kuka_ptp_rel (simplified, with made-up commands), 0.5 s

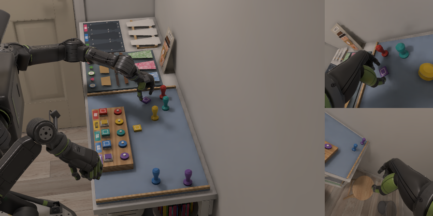R joints 107 99 -72 134 -93 89 -138, 325 -382 1029, 0 0 -100, 99 -13 0, 27, tips 15 18 124, 15 76 126, 6 43 74, -10 40 66, -22 39 59. L joints 69 35 -68 90 35 -96 83, 588 231 845, 0 0 -100, -78 -62 0, 26, tips 14 -18 125, 15 -75 126, 7 -43 74, -10 -40 66, -21 -39 59. Torso joints 335. Base. Camera 368 -1354 2046, 14 77 -62, 98 -17 1

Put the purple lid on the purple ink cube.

R: GRIP(26.4)
L: PTP_REL {A1 -0.16, A2 0.06, A3 0.02, A4 -0.18, A5 -0.11, A6 0.28, A7 -0.11}
L: GRIP(26.7)
